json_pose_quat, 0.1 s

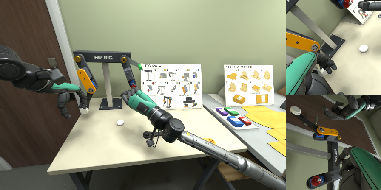R 618 -52 187, 100 0 -1, 1 91 41, 25, tips 16 19 106, 17 75 108, 6 43 74, -10 40 66, -21 39 60. L 562 176 156, -1 0 -100, -93 37 0, 52, tips 15 -13 124, 24 -80 125, 6 -80 125, -10 -40 66, -21 -39 60. Base. Camera 211 -15 407, 86 -16 -48, -16 -99 4
{"right": {"position": [0.618, -0.052, 0.187], "rotation": [0.690, 0.152, 0.693, 0.148], "gripper": 0.025, "thumb": [0.016, 0.019, 0.106], "index": [0.017, 0.075, 0.108], "middle": [0.006, 0.043, 0.074], "ring": [-0.010, 0.040, 0.066], "little": [-0.021, 0.039, 0.060]}, "left": {"position": [0.562, 0.176, 0.156], "rotation": [0.004, 0.561, -0.828, 0.000], "gripper": 0.052, "thumb": [0.015, -0.013, 0.124], "index": [0.024, -0.080, 0.125], "middle": [0.006, -0.080, 0.125], "ring": [-0.010, -0.040, 0.066], "little": [-0.021, -0.039, 0.060]}, "base": [0.000, 0.000, 0.000]}

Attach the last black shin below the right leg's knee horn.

{"right": {"position": [0.618, -0.052, 0.186], "gripper": 0.031, "thumb": [0.017, 0.013, 0.115], "index": [0.017, 0.083, 0.118], "middle": [0.006, 0.046, 0.088], "little": [-0.021, 0.039, 0.059]}, "left": {"index": [0.023, -0.079, 0.125], "ring": [-0.010, -0.040, 0.065], "little": [-0.021, -0.039, 0.059]}}
